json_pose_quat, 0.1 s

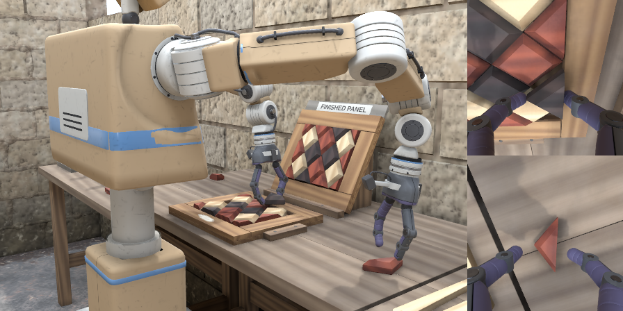R 364 -436 136, -16 6 -98, 37 93 0, 55, tips 0 -36 146, 0 36 147. L 412 -2 135, 0 -17 -99, 100 0 0, 43, tips 0 29 146, 0 -31 146. Base. Camera -424 -1027 487, 56 81 -17, 82 -57 -1
{"right": {"position": [0.364, -0.436, 0.136], "rotation": [0.085, -0.190, -0.978, -0.016], "gripper": 0.055, "thumb": [0.000, -0.036, 0.146], "index": [0.000, 0.036, 0.147]}, "left": {"position": [0.412, -0.002, 0.135], "rotation": [0.061, 0.705, 0.704, -0.061], "gripper": 0.043, "thumb": [0.000, 0.029, 0.146], "index": [0.000, -0.031, 0.146]}, "base": [0.000, 0.000, 0.000]}

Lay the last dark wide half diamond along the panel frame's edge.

{"right": {"position": [0.364, -0.435, 0.127], "rotation": [0.085, -0.189, -0.978, -0.015], "gripper": 0.050, "thumb": [0.000, -0.034, 0.145], "index": [0.000, 0.032, 0.146]}, "left": {"position": [0.413, -0.002, 0.131], "rotation": [0.061, 0.702, 0.707, -0.061], "gripper": 0.028, "thumb": [0.000, 0.026, 0.146], "index": [0.000, -0.027, 0.147]}}
